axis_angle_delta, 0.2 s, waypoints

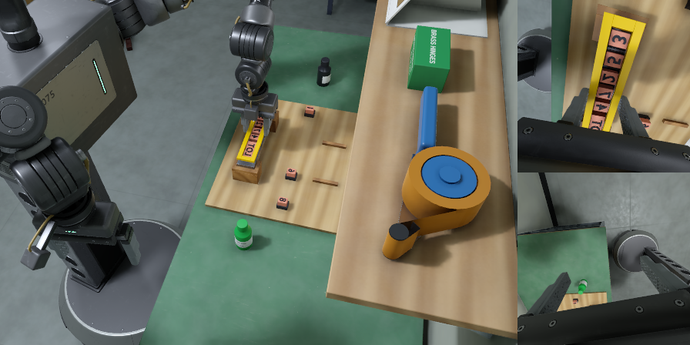R 429 -292 377, 1 0 -100, -94 -34 -1, 110. L 412 290 96, 0 0 -100, 98 19 0, 46. Camera 846 -512 1070, -29 54 -79, 90 45 -3

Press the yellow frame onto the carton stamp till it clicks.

right position: 0.0 0.0 0.0
left position: 0.0 0.0 -0.5; rotation: -0.01 0.03 -1.00 0.5; gripper: 3.6
